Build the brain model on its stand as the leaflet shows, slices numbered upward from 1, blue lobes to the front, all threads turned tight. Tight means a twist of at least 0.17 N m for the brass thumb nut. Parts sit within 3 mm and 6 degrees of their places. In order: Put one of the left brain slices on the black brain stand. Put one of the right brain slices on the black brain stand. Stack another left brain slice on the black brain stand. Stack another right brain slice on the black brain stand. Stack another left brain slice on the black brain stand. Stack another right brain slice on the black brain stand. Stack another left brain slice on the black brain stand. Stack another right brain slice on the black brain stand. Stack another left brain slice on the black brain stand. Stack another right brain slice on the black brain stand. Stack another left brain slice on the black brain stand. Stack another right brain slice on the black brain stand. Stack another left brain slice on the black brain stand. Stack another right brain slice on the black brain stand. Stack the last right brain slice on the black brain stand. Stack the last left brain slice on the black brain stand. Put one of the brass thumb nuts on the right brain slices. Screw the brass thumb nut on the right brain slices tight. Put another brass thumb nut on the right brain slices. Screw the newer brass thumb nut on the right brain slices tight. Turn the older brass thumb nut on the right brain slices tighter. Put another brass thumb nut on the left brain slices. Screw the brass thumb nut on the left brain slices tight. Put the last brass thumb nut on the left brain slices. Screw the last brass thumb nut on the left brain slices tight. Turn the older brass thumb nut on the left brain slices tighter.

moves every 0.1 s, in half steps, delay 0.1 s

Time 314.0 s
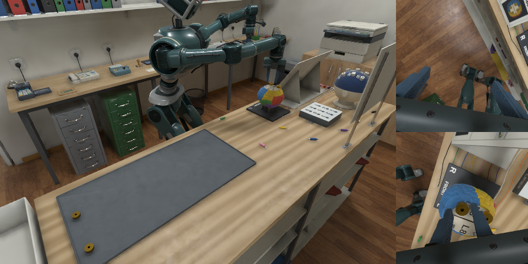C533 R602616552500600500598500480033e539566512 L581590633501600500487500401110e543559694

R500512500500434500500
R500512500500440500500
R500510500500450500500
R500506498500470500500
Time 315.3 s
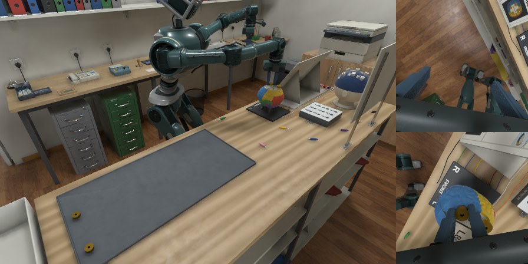C533 R602620552500600500598500481024e539568512 L581590633501600500487500401110e543559694

R498500500500610500500
R498500500500610500500
R496500500500610500500
R496500500500612500500
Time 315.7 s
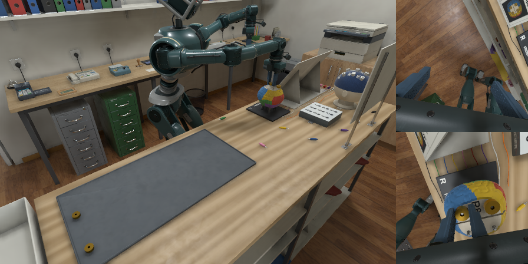C533 R602620552500600500551500414024e539568512 L581590633501600500487500401110e543559694

R500500502500610500500
R500500502500610500500
R500500502500608498500
R500500502500592498500
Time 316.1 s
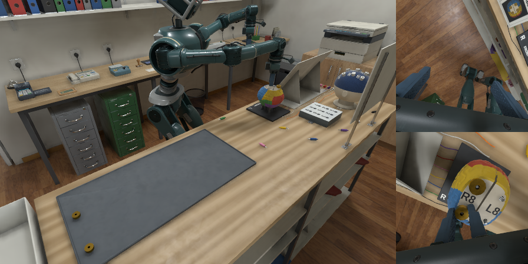C533 R602620552500600500469500405022e539568512 L581590633501600500487500401110e543559694

R500500500500574500500
R500500500500566500500
R500500500500566500500
R500500500500566500500
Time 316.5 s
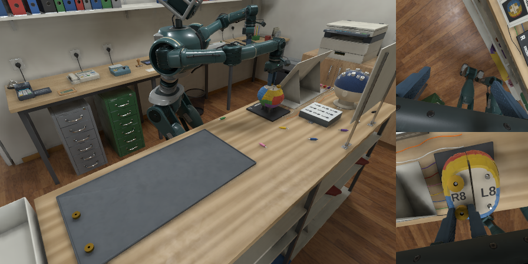C533 R602620552500600500420500439022e539568512 L581590633501600500487500401110e543559694

R500500500500564500500
R500500500500566500500
R500500498500564500500
R500500498500540500500
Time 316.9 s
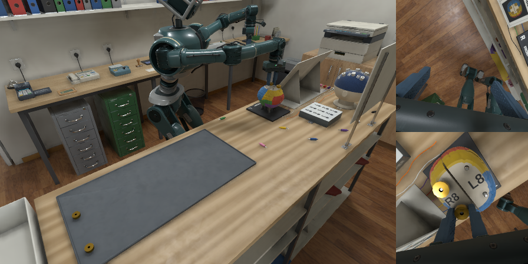C533 R602620552500600500401500483024e539567512 L581590633501600500487500401110e543559694

hold
R498500500
hold
R498500500500504500500
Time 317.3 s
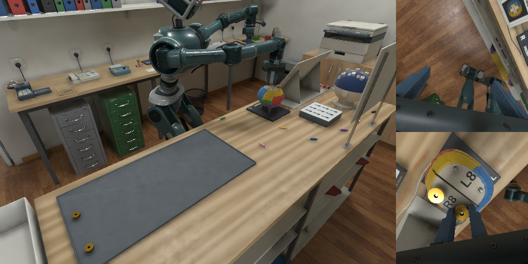C533 R602620552500600500400500501024e539567512 L581590633501600500487500401110e543559694

R498500500500518500500
R498500500500532500500
R498500500500536500500
R498500500500534500500
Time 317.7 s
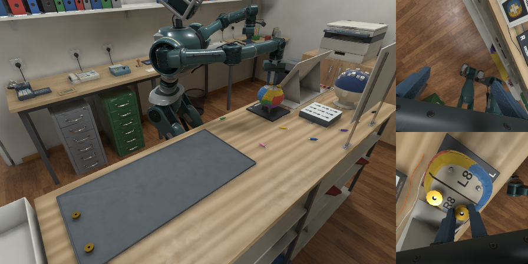C533 R602620552500600500401500514023e538567512 L581590633501600500487500401110e543559694

R498500500500522500500
hold
hold
R498500500502528500500
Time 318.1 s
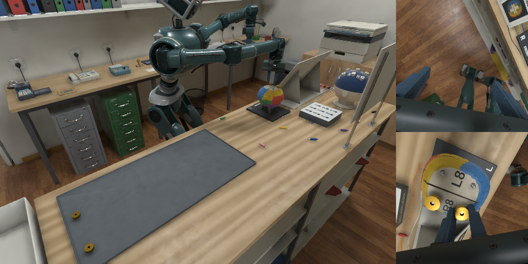C533 R602620552501600500404501529022e538567511 L581590633501600500487500401110e543559694

R498500500502552500500
R498500500500560502500
R498500502500558502500
R498500502500536500500
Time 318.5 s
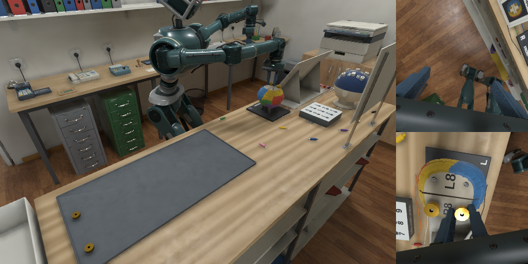C533 R602620551500600500417500556024e538567511 L581590633501600500487500401110e543559694

R498500502500512500500
hold
hold
R498500502500500500512
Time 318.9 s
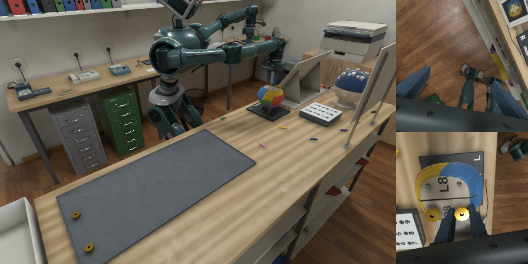C533 R602620552500600500427500568024e538567512 L581590633501600500487500401110e543559694

hold
R500500500
hold
R500488498
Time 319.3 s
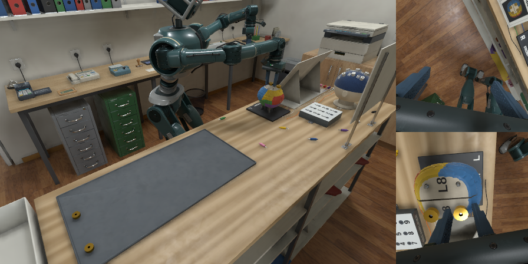C533 R602620552500600500427500568036e538567512 L581590633501600500487500401110e543559694

R498464498
R490458490
R471474477e489474456
R459488469500498500500e477438447
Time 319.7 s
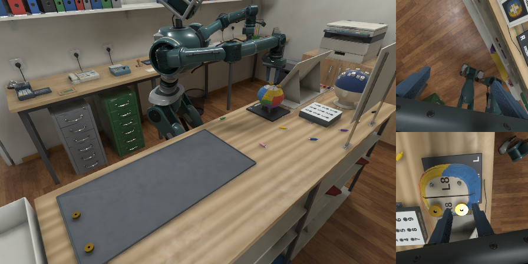C533 R601614551500600500427500568036e538564510 L581590633501600500487500401110e543559694

R453492463e467412451
R436496442500492502500e454424431
R416504420500482502500e441454401
R408512406502472502500e431480388
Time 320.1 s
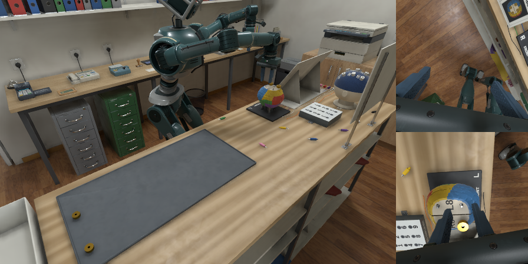C533 R590612542501600499425501566036e530549497 L581590633501600500487500401110e543559694

R407516404502464502500
R409518404500460502500
R411518404500458502500
R411518402500458502500
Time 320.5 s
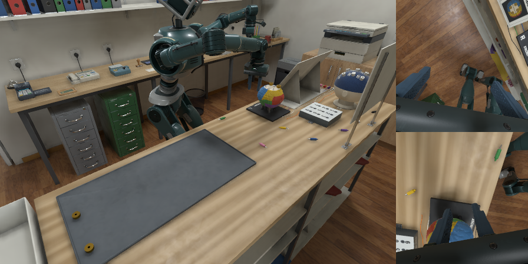C533 R569615521501600500411500545036e514546473 L581590633500600500487500401110e543559694

R411518402498458500500
R411518402498458500500
R411518402498458500500
R413518402498458502500
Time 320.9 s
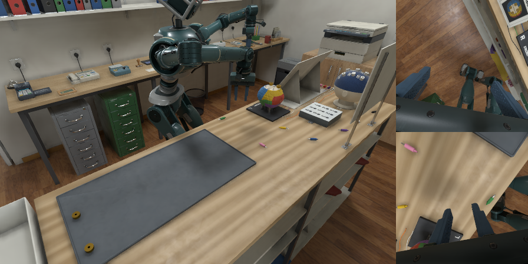C533 R549619500501600501401501515036e490552455 L581590633501600500487500401110e543559694

R413518402498458502500
R411518402498460500500
R409518400498460500500
R407518400498458502500
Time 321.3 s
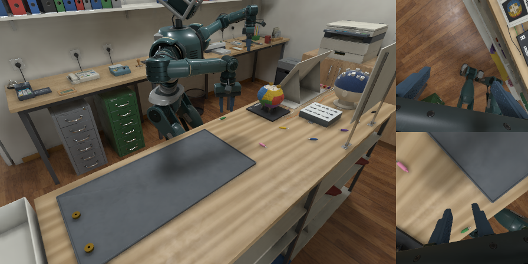C533 R530623479501600501401501484036e461564447 L581590633500600500487500401110e543559694

R407520402498458502500
R407520404498458500500
R405518404496458500500e401562545
R403518404496458502500e413556548
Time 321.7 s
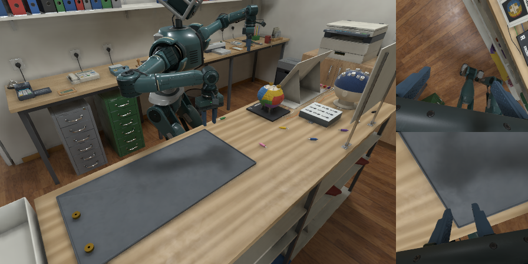C533 R509628459501600501411502454036e434578452 L581590633500600500487500401110e543559694

R401518405498460502500e429540548
R399518405498460504500e439530546
R399518405498458502500e451522541
R398520407498458502500e461514535
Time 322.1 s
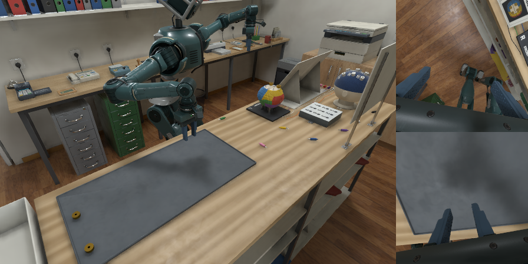C533 R488632439501600501430501429036e417588463 L581590633501600500487500401110e543559694

R396520409496458502500e469508529
R396518409496458502500e479504521
R396516411498458502500e488498510
R396518411498460502500e494490502
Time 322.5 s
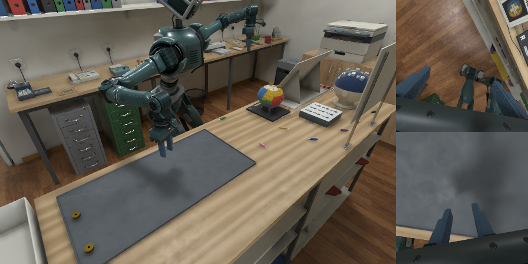C533 R466637420501600501456501410036e410591470 L581590633501600500487500401110e543559694

R396518411498460504500e504486492
R396516409498458504500e514484484
R396518411498458502500e523482473
R402518419498462502500e533486467
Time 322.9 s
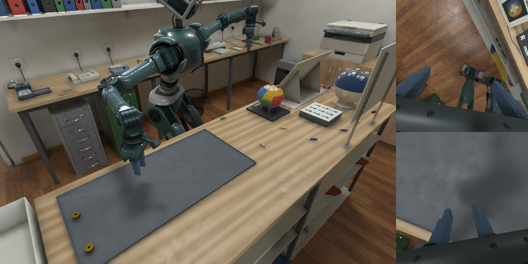C533 R443641401501600501486501401036e411589468 L581590633501600500487500401110e543559694

R414516426498466502500
R437520444498474502500
R457524463498482502500
R475514481
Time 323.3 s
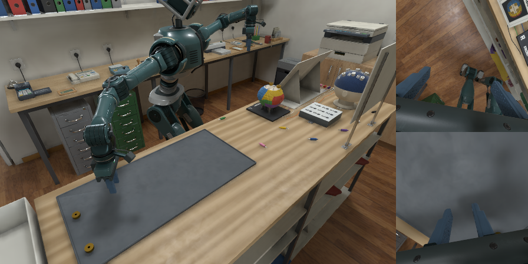C533 R426646386502600501511501401036e420585460 L581590633501600500487500401110e543559694

R490504492
hold
R500500500500500502500
hold
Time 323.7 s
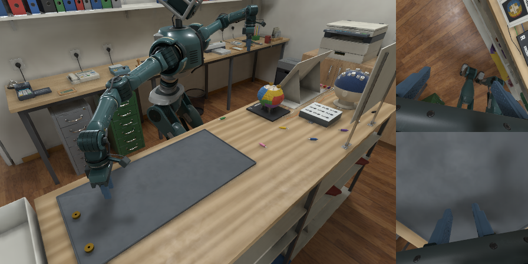C533 R423648384501600500515500401036e423585458 L581590633501600500487500401110e543559694

hold
B498497500
B493490500
R498500498 B487482500
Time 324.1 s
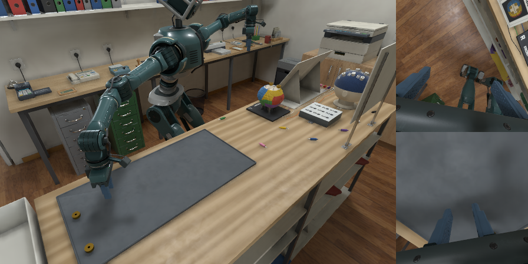C533 R423647384500600500515500401036e422585458 L581591633500600500487500401110e543559694

B482475499
B479471499
B478470500
B478470500
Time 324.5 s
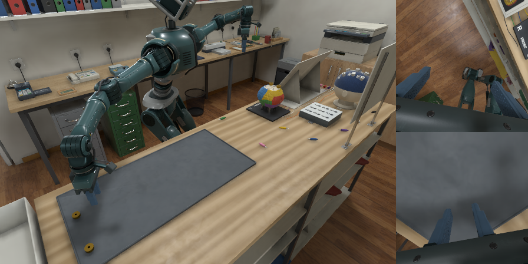C533 R412647376500600500515500401036e412585451 L571590625500600500487500401110e533559686

B480473499
B484478499
B489485500
B495493500
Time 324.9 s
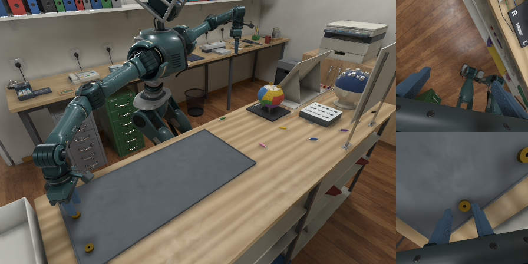C533 R399648367500600500515500401036e400585442 L558590616501600500487500401110e521559677

hold
hold
hold
hold
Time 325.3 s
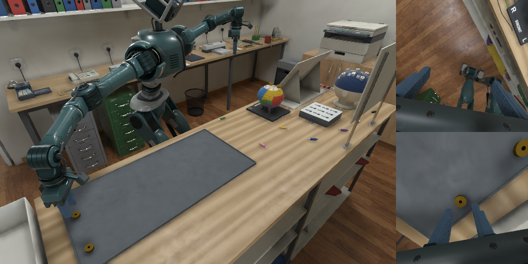C533 R398647366500600500515500401036e398585441 L557590615501600500487500401110e519559676

hold
hold
R506518504
R510538506
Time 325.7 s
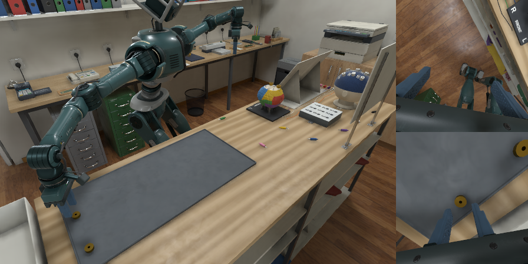C533 R398647366500600500515500401036e398585441 L557590615501600500487500401110e519559676

R508540504
R502532500
R500518500
hold
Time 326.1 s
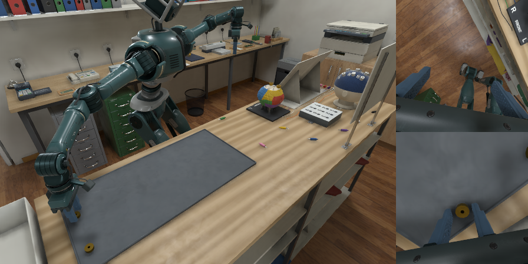C533 R399655367500600500515500401036e399587441 L557590615501600500487500401110e519559676

R500500500
hold
R500500500500500500464
R500500500
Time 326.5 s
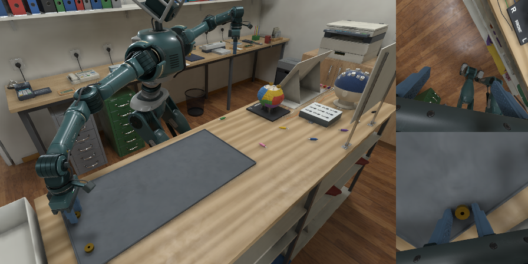C533 R399656367500600500515500401035e399587441 L557590615501600500487500401110e519559676

hold
hold
R500496500
R502478502500498500500
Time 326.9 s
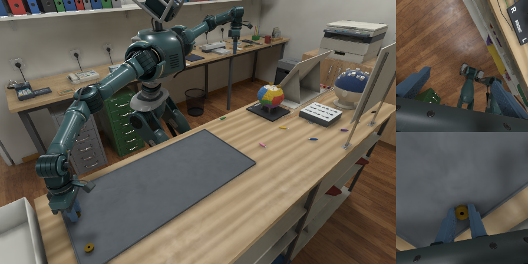C533 R399656367500600500515500401022e399587441 L557590615501600500487500401110e519559676

R510462508500496500500
R533462529500484500500
R555470549500470500500e449508537
R574474566500460500500e451514541
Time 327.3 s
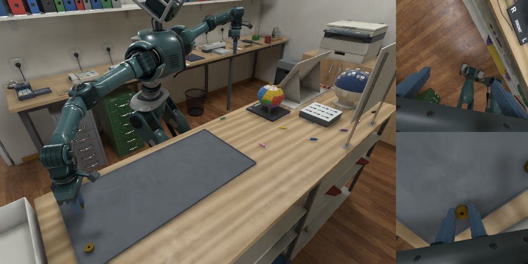C533 R404649371500600500524500403022e394585444 L557590615501600500487500401110e519559676

R588476578502452498500e459506537
R594476586502448498500e471504527
R596478586502448498500e482500516
R596478586502448500500e492496506
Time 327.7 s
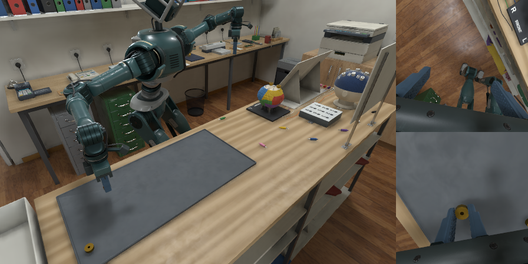C533 R424643388500600499557499418022e384587452 L557590615501600500487500401110e519559676

R594478586504448500500e500494498
R596478586504450500500e510498490
R596478586502450500500e520498481
R594476584502448498500e525492475
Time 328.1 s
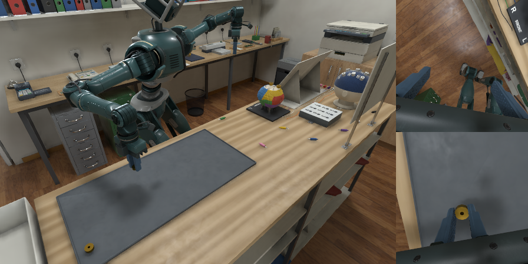C533 R444638406499600499584500445022e384586452 L557590615501600500487500401110e519559676

R594476584502448498500e533488469
R594478586502448500500e545484461
R594478586502448500500e559478454
R592476588502448500500e569474452
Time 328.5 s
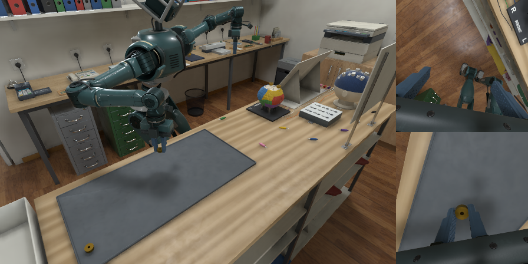C533 R465633425500600499598500482022e391584445 L557590615501600500487500401110e519559676

R592476588502450500500e581470452
R592478586502450500500e591468454
R592476586502450498500
R590476588502450500500
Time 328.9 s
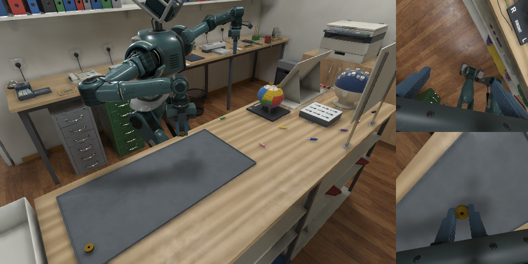C533 R486627444500600499598501521022e409577435 L557590615501600500487500401110e519559676

R590476588502450500500
R590476586502448498500e622454489
R590476586502448498500e626452503
R590476588502450500500e628454515
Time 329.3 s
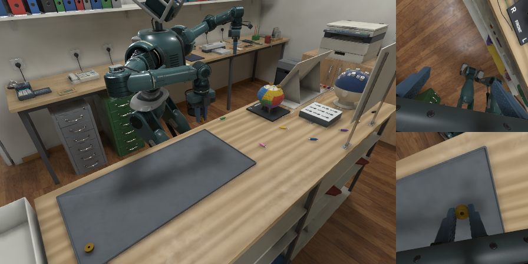C533 R506622463500600500582500557022e435567429 L557590615501600500487500401110e519559676

R590476588500450500500
R590476588500450498500
R590478588502450498500
R590476586502450500500
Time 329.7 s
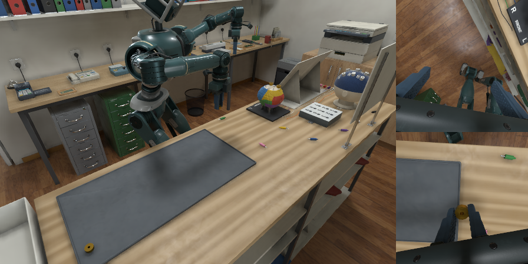C533 R526616482500600500555500584022e464559435 L557590615501600500487500401110e519559676

R590476586500450500500e604478569
R592480588500450498500e596480578
R592486588500448498500
R592496586502446498500
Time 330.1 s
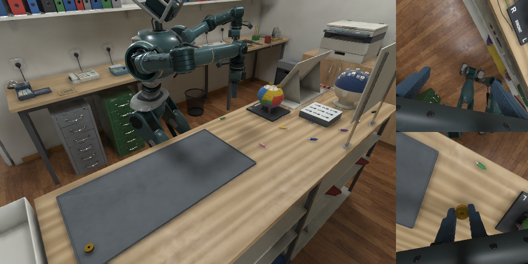C533 R546612502499600500518500598022e487555450 L557590615501600500487500401110e519559676

R592502584502446498500
R586506578500450498500
R576508568500454498500
R561508552500464498500
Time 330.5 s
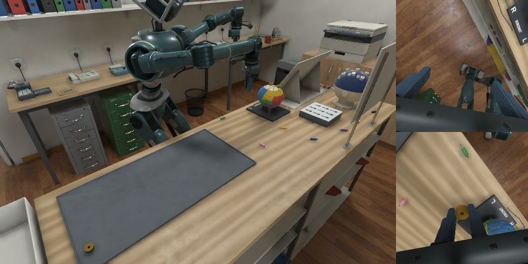C533 R565612520499600500479499598022e505557471 L557590615501600500487500401110e519559676

R545506535500476498500
R524504517500486498500
hold
hold
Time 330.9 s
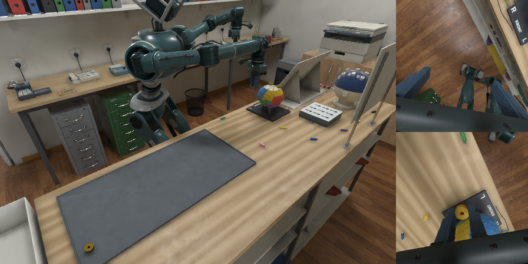C533 R572614527499600500463499593022e511560485 L557590615501600500487500401110e519559676

hold
hold
R502498498
R504498498
hold
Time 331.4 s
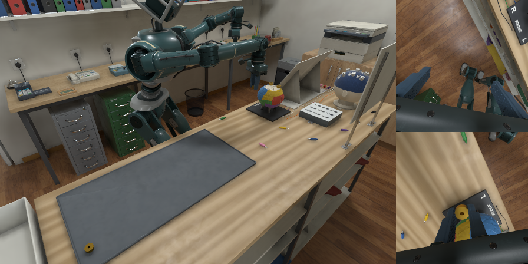C533 R573614527499600500463499593022e511560485 L557590615501600500487500401110e519559676

hold
hold
B502504500
B507510500
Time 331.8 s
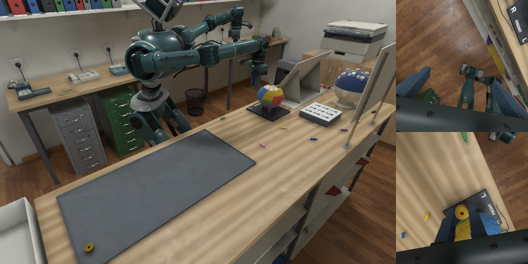C533 R573613527499600500463499593022e511560485 L557590615501600500487500401110e519559676

B513517500
B517524499
B519529499
B521531500
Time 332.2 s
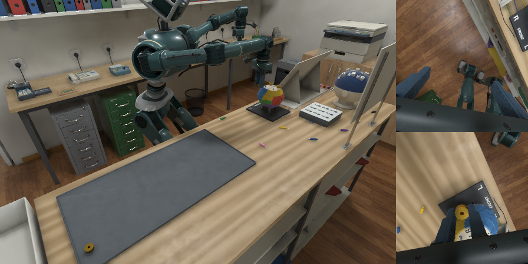C533 R581614533499600500463499593022e518560490 L565590621501600500487500401110e526559681

B521530500
B519527499
B516523499
B511516500
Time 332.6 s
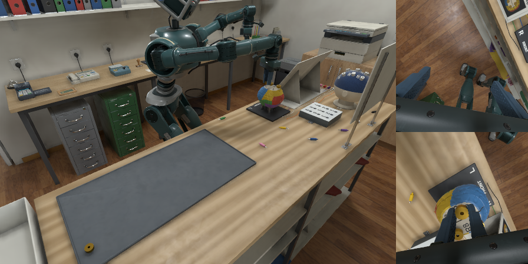C533 R594614542499600500463500593022e530560500 L578591630500600500487500401110e539559691

B506508500
hold
hold
hold
